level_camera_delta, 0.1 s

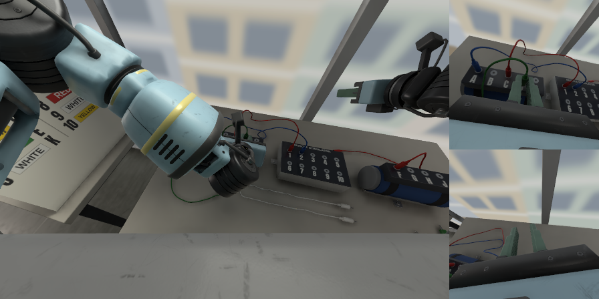R 349 250 379, -8 57 82, 100 1 9, 25. L 65 353 298, 24 51 82, 96 0 -28, 12. Base. Head 0 54. Camera 1304, 0 81 59, 100 0 0

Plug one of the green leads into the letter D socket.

R500500500 L500500500500500500488 B500500500
